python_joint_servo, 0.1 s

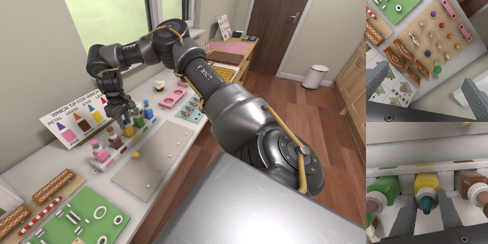R joints 109 28 -120 78 -73 20 121, 611 -303 99, 0 0 -100, -30 95 0, 31. L joints 156 37 -132 115 -75 46 -159, 421 321 332, 0 0 -100, -72 69 1, 110. Torso joints 676. Base. Camera 101 -66 553, 45 -59 -67, -79 -61 0
right.servo_j([1.898, 0.493, -2.091, 1.358, -1.276, 0.349, 2.111])
right.gripper.move(0.031)
left.servo_j([2.725, 0.648, -2.308, 2.009, -1.307, 0.804, -2.776])
left.gripper.move(0.110)
torso.move(0.676)
base.move(0.000, 0.000, 0.000)

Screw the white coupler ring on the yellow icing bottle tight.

right.servo_j([1.898, 0.493, -2.094, 1.353, -1.274, 0.360, 2.085])
right.gripper.move(0.041)
